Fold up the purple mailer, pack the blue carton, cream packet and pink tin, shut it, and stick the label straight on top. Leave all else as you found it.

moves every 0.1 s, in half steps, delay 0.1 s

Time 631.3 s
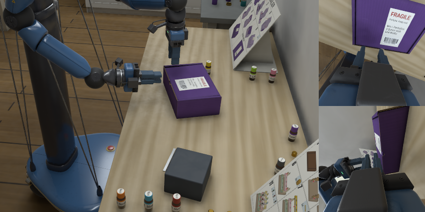C535 R501678553598508519492600498012e383623556 L512671576501600499518499402040e460625633

L470482574
L481488544
L491494520
hold
hold
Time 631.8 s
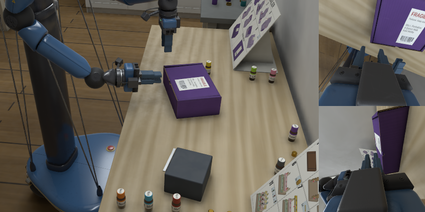C535 R501678553598508519492600498012e383623556 L506668590500600500518500402040e451628644

hold
hold
R483482493500500500540 L505494524500500500520
R468466484500500500540 L511488546
R461460483500500500540 L511486555
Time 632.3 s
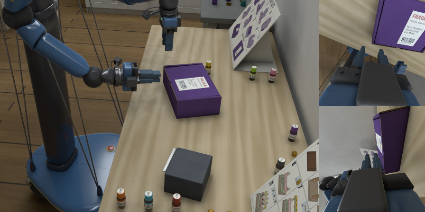C535 R499675551598508519492600498012e381622557 L507667593500600500518500402042e451628645

R465462485500500500540 L510488552
R478478491500500500540 L508492532
R493494495500500500529
hold
hold
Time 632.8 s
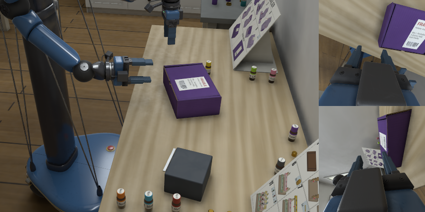C535 R493669549598509519491600498059e376619568 L509665602500600500518500402060e448629648

hold
hold
hold
L499500502
hold
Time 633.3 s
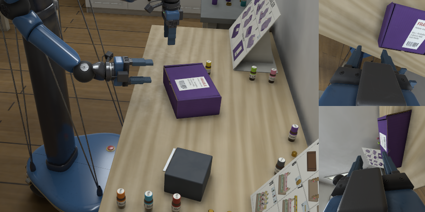C535 R493669549598509519491600498059e377619568 L509665601500600500518500402060e449629648

hold
hold
hold
hold
hold
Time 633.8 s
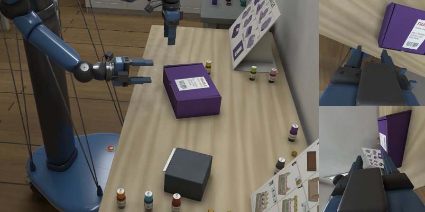C535 R493669549598509519491600498059e377619568 L509665601500600500518500402060e448629648

hold
hold
hold
hold
hold
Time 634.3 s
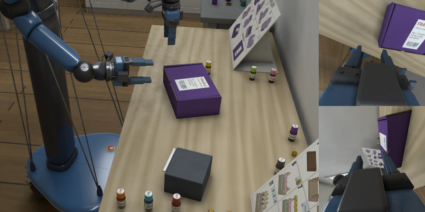C535 R493669549598509519491600498059e377619568 L509665601500600500518500402060e448629648

done
